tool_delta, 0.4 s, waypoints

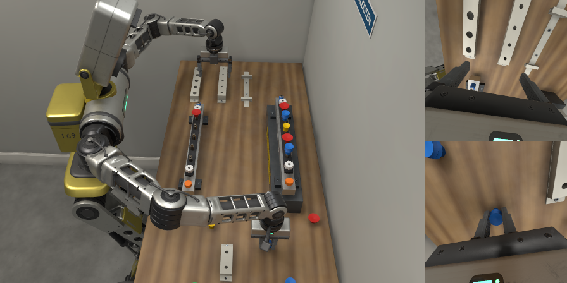R 152 1093 632, 0 100 0, -100 0 6, 24. L -6 981 1375, 0 100 0, 100 0 -6, 110. Base. Camera 1113, -1 71 70, 100 2 0

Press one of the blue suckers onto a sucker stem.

R486508476500500500495 L500500500500500502500 B499500500
